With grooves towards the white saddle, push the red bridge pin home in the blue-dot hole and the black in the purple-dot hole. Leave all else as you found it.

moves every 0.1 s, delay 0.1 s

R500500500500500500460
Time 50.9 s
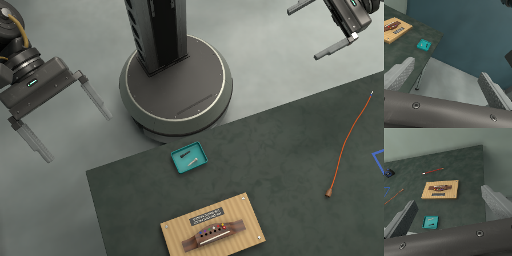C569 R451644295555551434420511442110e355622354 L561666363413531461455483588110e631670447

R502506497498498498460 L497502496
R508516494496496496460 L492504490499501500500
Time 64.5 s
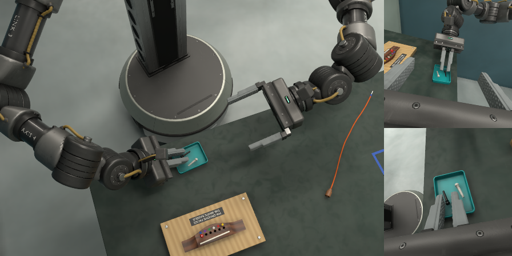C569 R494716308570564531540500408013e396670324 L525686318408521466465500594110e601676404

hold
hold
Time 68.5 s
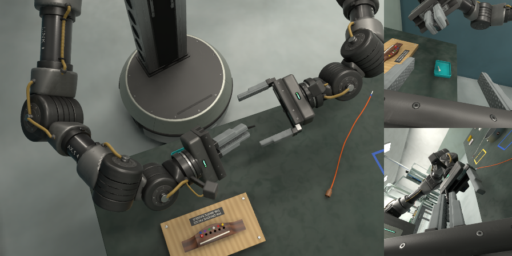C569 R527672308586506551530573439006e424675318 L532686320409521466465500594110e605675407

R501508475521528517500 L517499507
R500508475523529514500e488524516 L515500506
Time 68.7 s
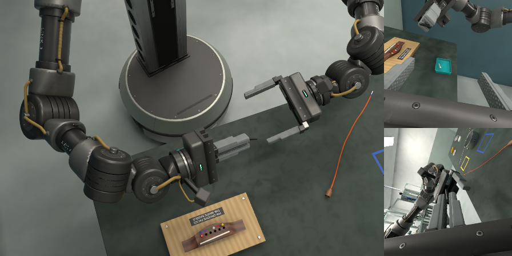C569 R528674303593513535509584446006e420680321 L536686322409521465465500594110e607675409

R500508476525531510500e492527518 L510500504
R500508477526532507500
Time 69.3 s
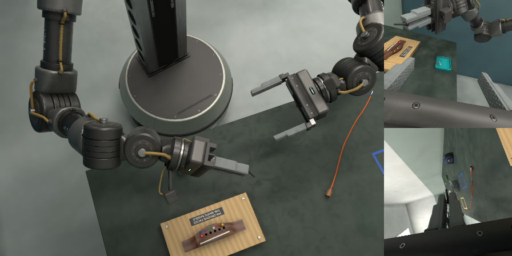C569 R527680287593524472480597517006e417697333 L539686323408521466465500594110e609674411

R496509479529537492500
R495509479530538490500
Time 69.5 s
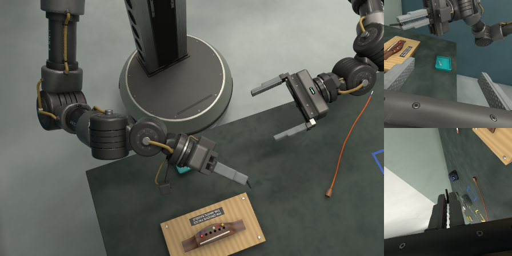C569 R526681283587526458489593535006e419699334 L539686323408521466465500594110e609674411

R494509480530539488500e538521517
R493509480529540486500
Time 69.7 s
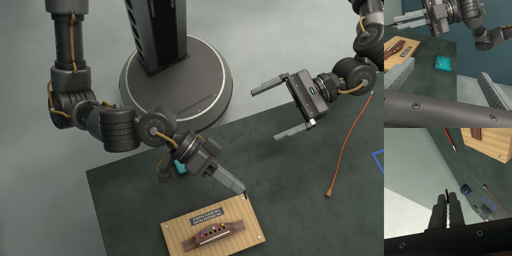C569 R524684278572531438515580558006e428705339 L539686323408521466465500594110e609674411

R491509480529542485500
R489510482528542485500
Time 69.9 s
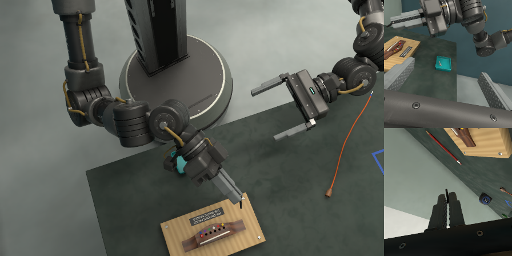C569 R522686273555539426542563565006e437709342 L539686323408521466465500594110e609674411

R488510484528542483500
R485511484526542482500
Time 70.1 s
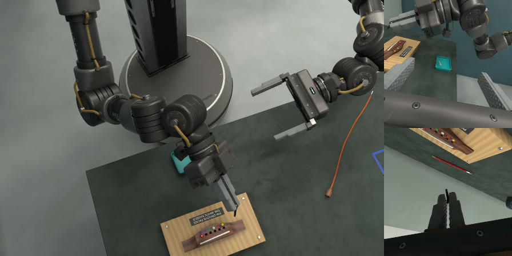C569 R520687271542546422562548562006e440708342 L539686323408521466465500594110e609674411

R484511484524543482500
R484512485523544482500
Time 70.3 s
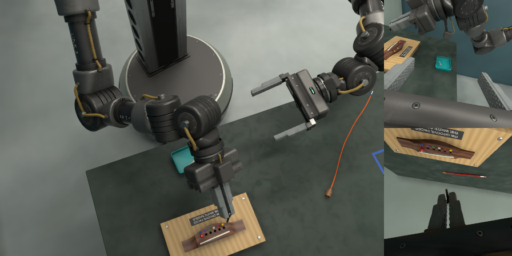C569 R515690266520559422589523540006e443699334 L539686323408521466465500594110e609674411

R484514487522546482500
R483516489519546484500
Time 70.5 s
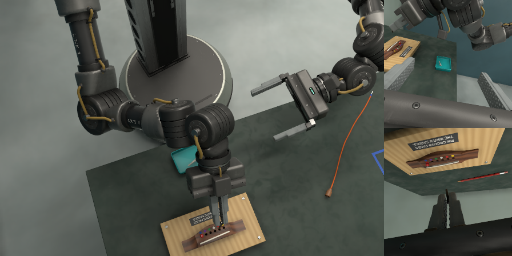C569 R512694263503570428599506510006e449694330 L539686323408521466465500594110e609674411

R486517492515541487500 L500500500
R491517496511531491500
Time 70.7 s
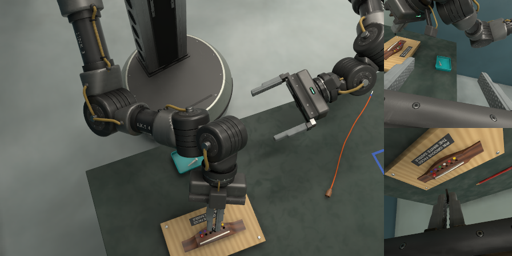C569 R509697261490578438598496479006e453690328 L539686323409521466465500594110e609674411

R496517498506517495500
R498516500502506498500
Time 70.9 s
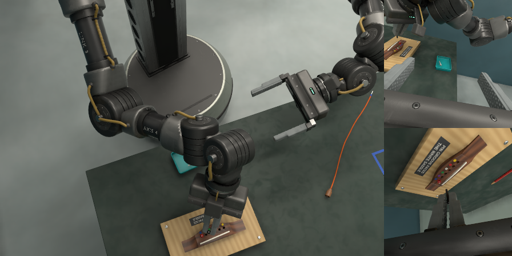C569 R508701261484582444593494464006e456688328 L539686323408521466465500594110e609674411

R499513501
R500508500
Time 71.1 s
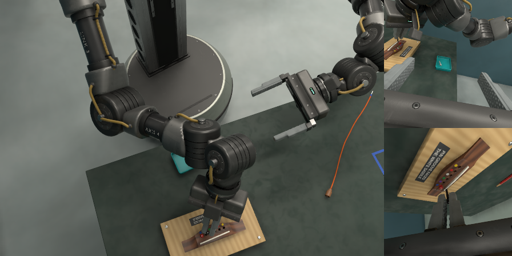C569 R507704261484582445593493464006e456690329 L539686323408521466465500594110e609674411

hold
R501501500
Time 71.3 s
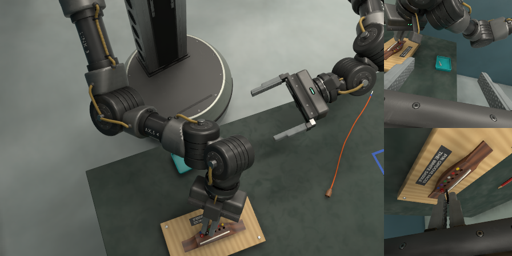C569 R507705261484582445593493464006e456690329 L539686323408521466465500594110e609674411

hold
hold
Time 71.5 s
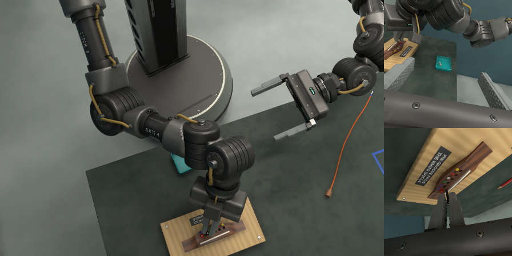C569 R508705261484582445593493464006e456690329 L539686323408521466465500594110e609674411

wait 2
R499499500
L499500500
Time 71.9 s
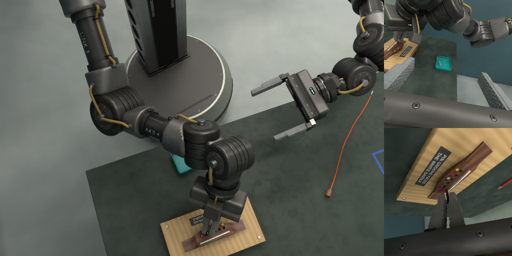C569 R508705261484582445593493464006e456690329 L539686323408521466465500594110e609674411

hold
hold
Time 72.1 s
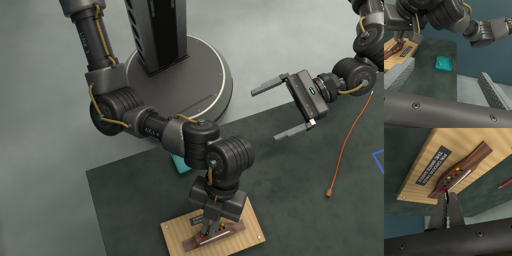C569 R507705261484582445593493464006e455690329 L539686323408521466465500594110e609674410

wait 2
R499502501
R499503501
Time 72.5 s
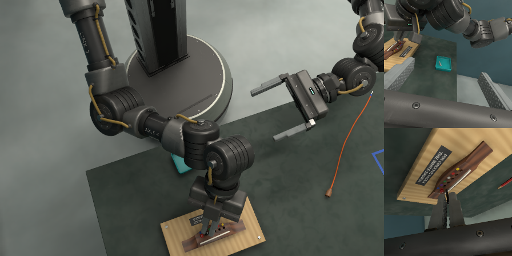C569 R507705261484582445593493464006e455690329 L539686323408521466465500594110e609674410

R499504501
R500505500
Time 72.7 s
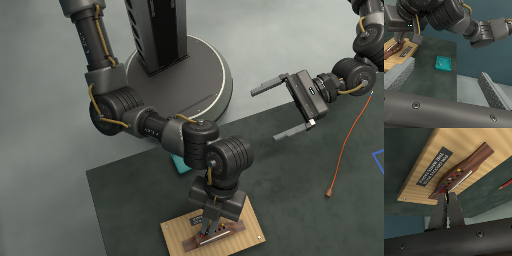C569 R507706261485582444593493464006e455691329 L539686323408521466465500594110e609674410

R500505500
R500505501
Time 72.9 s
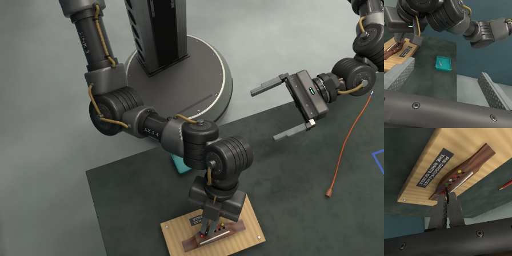C569 R507707261484582445593493464006e455691329 L539686323408521466465500594110e609674410

hold
hold
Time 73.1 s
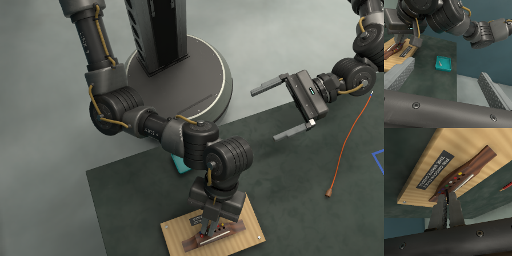C569 R507708261484582444593493464006e455691330 L539686323408521466465500594110e609674410

hold
hold
hold
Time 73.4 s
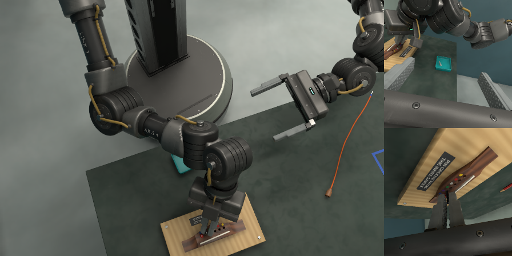C569 R507708261484582444593493464006e455691330 L539686323408521466465500594110e609674410

R500499500
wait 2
R500503500
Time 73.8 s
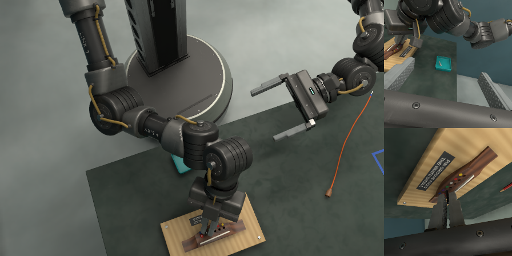C569 R507708261484582445593493464006e455691330 L539686323408521466465500594110e609674411

R500505500500502501500
R501506500502505504500
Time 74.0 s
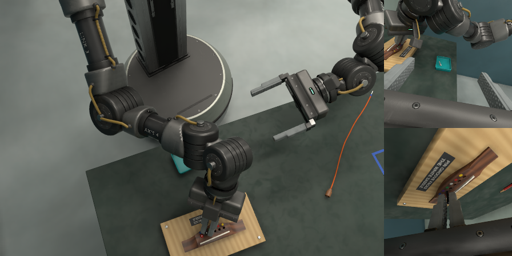C569 R507708261484582445593493464006e455691330 L539686323408521466465500594110e609674411

R501505500503509505500
R501505500503517504500
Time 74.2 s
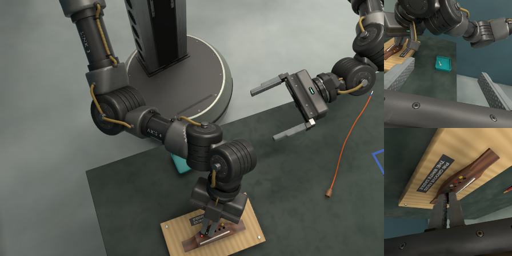C569 R507709261477582447590498457006e458688328 L539686323408521466465500594110e609674411

R500504500502524502500
R500501500501526501500
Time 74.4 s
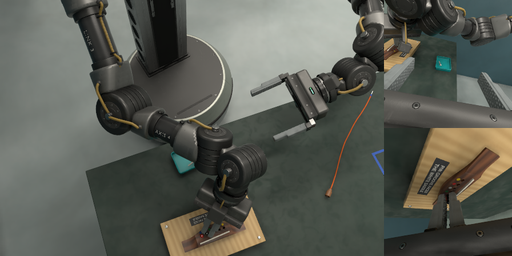C569 R508710261467582453582500442006e463684327 L539686323408521466465500594110e609674411

R501500500500526500500
R501500501500524499500
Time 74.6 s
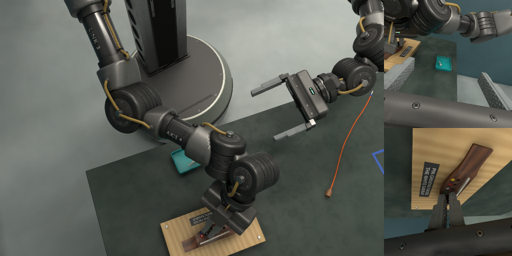C569 R508710261458582460569501428006e470679327 L539686323408521466465500594110e609674411

R501500501500521499500
R501500501500516500500
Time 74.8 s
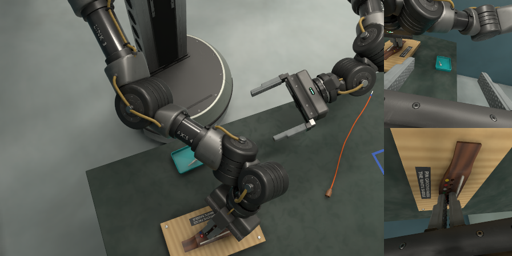C569 R508710261453582467557500418006e475674328 L539686323408521466465500594110e609674410

R500499501500512500500
R500499501500507500500
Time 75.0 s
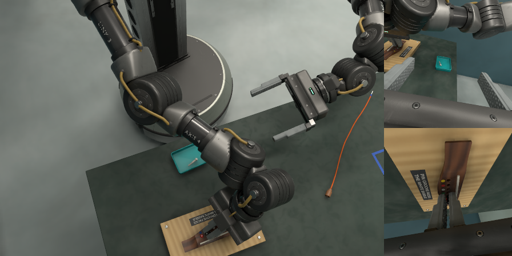C569 R508710260450582472549500413006e480671329 L539686323408521466465500594110e609674410

hold
hold
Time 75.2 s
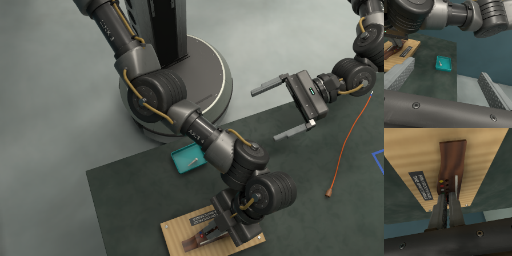C569 R508710260449582473547500412006e481670329 L539686323408521466465500594110e609674410

R500499502500500500510
R500498502500500500507
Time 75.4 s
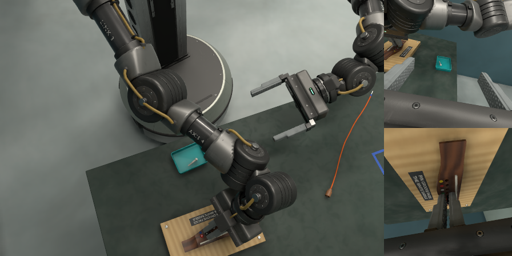C569 R508710260449582473547500412006e481670329 L539686323408521466465500594110e609674410

hold
R500498501501500498500
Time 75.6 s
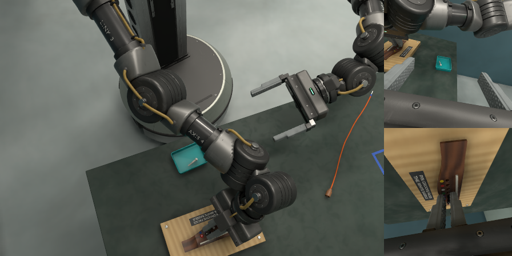C569 R507710261449582473547500412014e480670329 L539686323408521466465500594110e609674410

R500496497506500490500
R498495497511500481500
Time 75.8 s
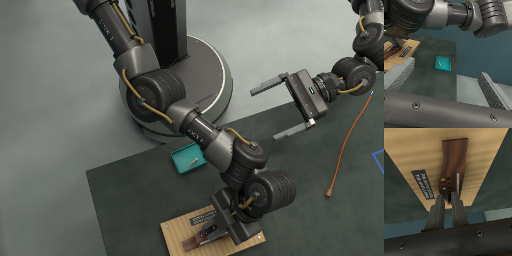C569 R508710261454585476547500412013e479670328 L539686323408521466465500594110e609674411

R495493496513500477500
R495493497512500478487
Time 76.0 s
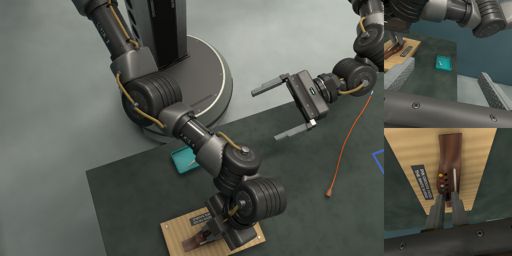C569 R507708260469594484547501412013e476671327 L539686323408521466465500594110e609674411

R497495498507500486500
hold
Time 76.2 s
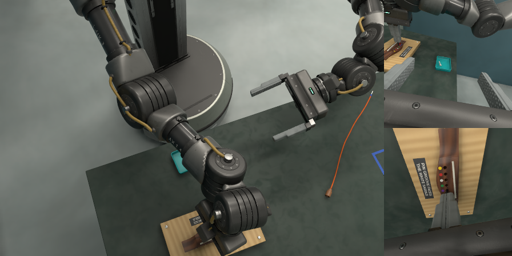C569 R506707259481598490547500412000e474671326 L539686323408521466465500594110e609674410

R501500500500500499500
hold
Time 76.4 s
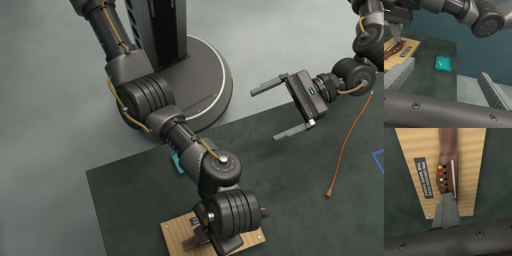C569 R506707259482598490547500412000e474672326 L539686323408521466465500594110e609674410

R500503501
R500506501
